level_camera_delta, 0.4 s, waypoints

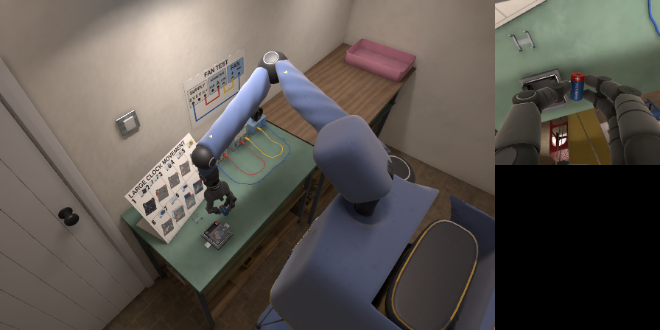R -115 1139 726, 14 99 2, 84 -13 53, 20, tips 0 -22 176, 15 20 178, -15 20 178. Base. Camera 1233, 0 76 65, 100 1 0

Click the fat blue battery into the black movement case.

R481500477498549493485t500507498i500496499m500494498 B500500500
